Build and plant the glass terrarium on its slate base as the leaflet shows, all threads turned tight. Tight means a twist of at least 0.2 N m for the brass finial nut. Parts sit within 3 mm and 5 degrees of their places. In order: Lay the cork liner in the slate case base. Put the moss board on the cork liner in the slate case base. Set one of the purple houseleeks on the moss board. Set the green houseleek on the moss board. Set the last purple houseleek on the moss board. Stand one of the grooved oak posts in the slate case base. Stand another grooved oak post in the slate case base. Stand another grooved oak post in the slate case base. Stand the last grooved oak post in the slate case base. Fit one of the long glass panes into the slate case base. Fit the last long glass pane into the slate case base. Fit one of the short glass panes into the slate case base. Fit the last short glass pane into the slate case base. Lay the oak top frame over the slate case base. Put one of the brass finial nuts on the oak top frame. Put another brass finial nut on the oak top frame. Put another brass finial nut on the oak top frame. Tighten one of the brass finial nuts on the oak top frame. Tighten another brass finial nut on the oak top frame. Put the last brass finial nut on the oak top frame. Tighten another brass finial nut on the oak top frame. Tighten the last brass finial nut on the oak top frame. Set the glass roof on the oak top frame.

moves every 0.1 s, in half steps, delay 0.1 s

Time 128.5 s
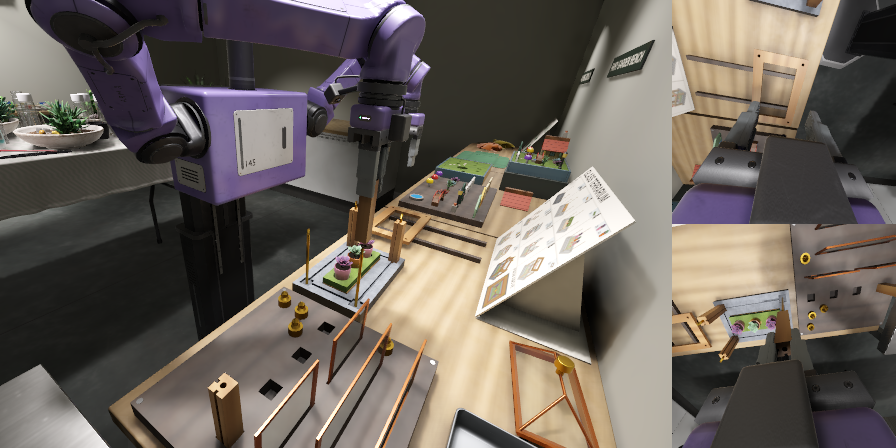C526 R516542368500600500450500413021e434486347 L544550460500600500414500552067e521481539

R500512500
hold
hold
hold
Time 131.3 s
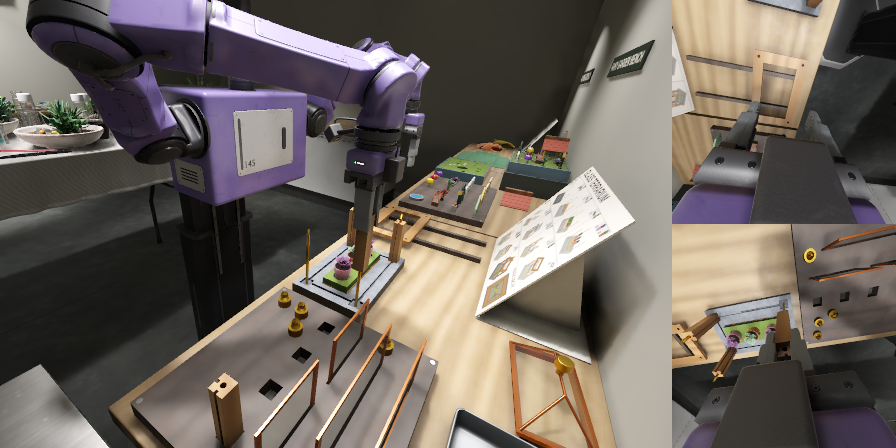C526 R516558368500600500448500414021e436491344 L544550460500600500414500552067e521481539

R500602500e518538486
R500584500e515534488
R498562500
R498542500
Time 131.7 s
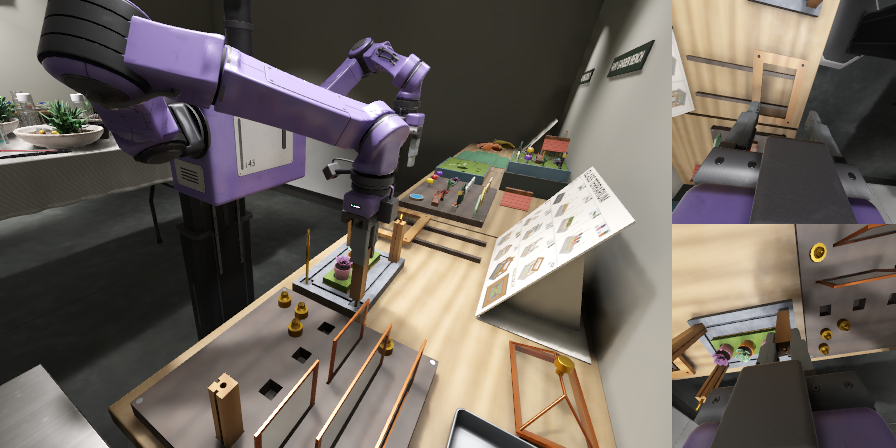C526 R516574368500600500448500414021e439497342 L544550459500600500414500552067e521481539

R498526500
hold
hold
R500500500
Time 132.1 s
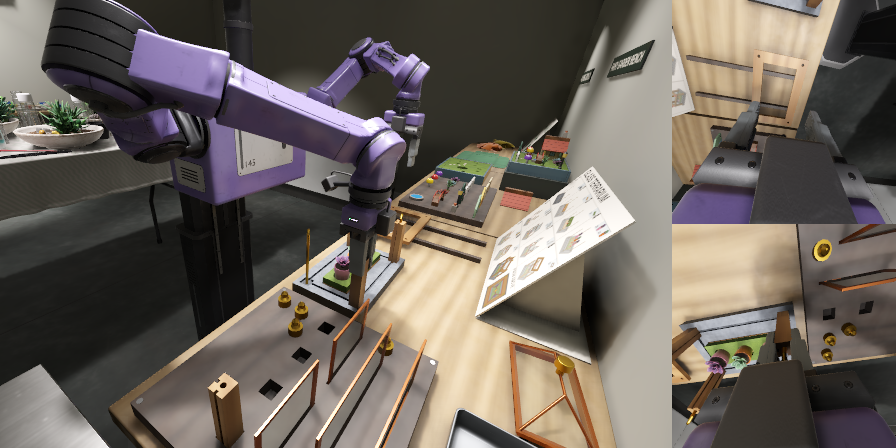C526 R516579368500600500448500414021e440499341 L544550460500600500414500552067e521481539

R500500500
hold
R500500500500500500513
hold
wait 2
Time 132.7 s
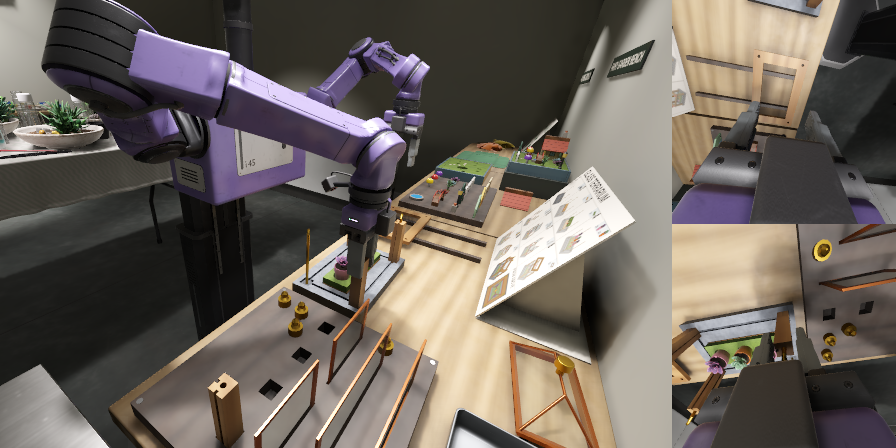C526 R516579368500600500448500414034e440499341 L544550460500600500414500552067e521481539

R500496500
R500482500
R498460498
R495422491e477472506
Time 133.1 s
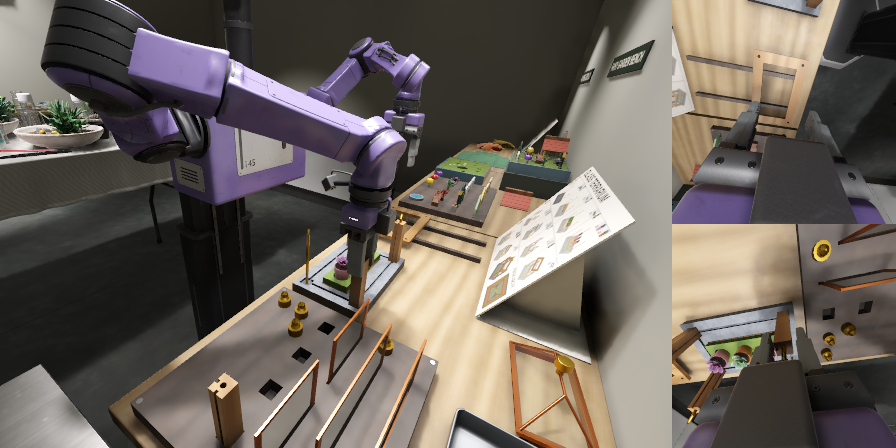C526 R516577368500600500448500414034e440499341 L544550459500600500414500552067e521481539

R486394478500500500504e461466504
R467388448e438472493
R444406418e418486481
R427446390e403508467
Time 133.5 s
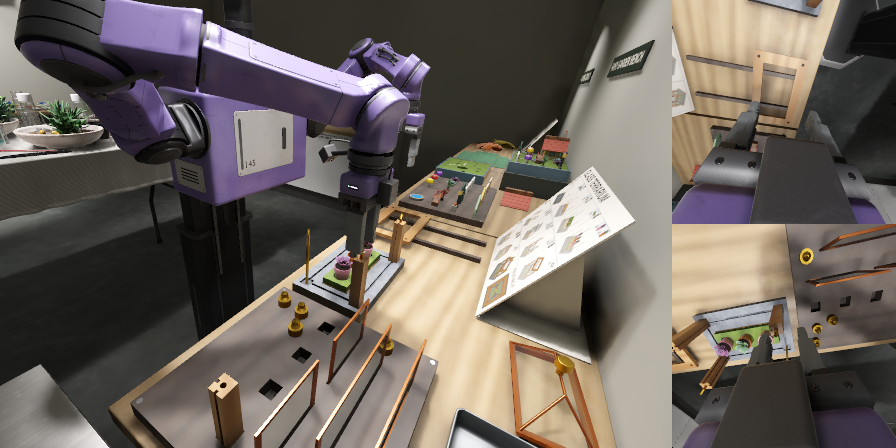C526 R513562364501600500448500414038e435494341 L544550460500600500414500552067e521481539

R417482372e397528463
R412508366e397544463
R410522364e401552467
R410526364e406556474
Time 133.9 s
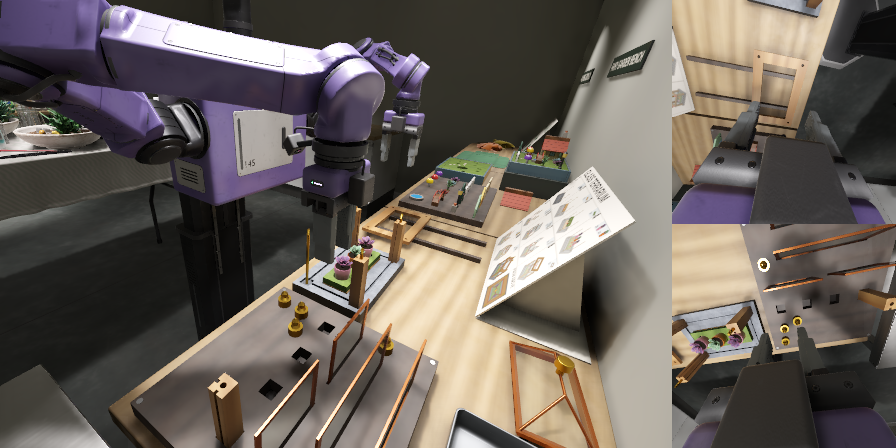C526 R501558345501600501448501414038e419497336 L544550459500600500414500552067e521481539

R410528364e412558480
R410528364e419560485
R410532364
R415550372
